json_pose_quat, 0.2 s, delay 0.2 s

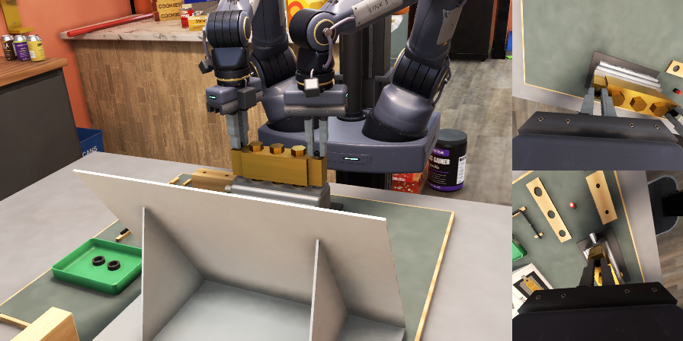R 504 -76 169, 0 0 -100, -95 31 0, 11. L 503 92 168, 0 0 -100, 21 -98 0, 12. Base. Camera 1363 422 542, -80 -43 -41, -44 89 -8
{"right": {"position": [0.504, -0.076, 0.169], "rotation": [0.000, -0.589, 0.808, 0.003], "gripper": 0.011}, "left": {"position": [0.503, 0.092, 0.168], "rotation": [0.001, 0.994, 0.105, -0.001], "gripper": 0.012}, "base": [0.000, 0.000, 0.000]}

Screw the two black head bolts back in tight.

{"right": {"position": [0.504, -0.076, 0.168], "rotation": [-0.001, -0.504, 0.864, -0.002], "gripper": 0.000}, "left": {"position": [0.503, 0.093, 0.167], "rotation": [0.001, 1.000, 0.006, -0.001], "gripper": 0.000}}
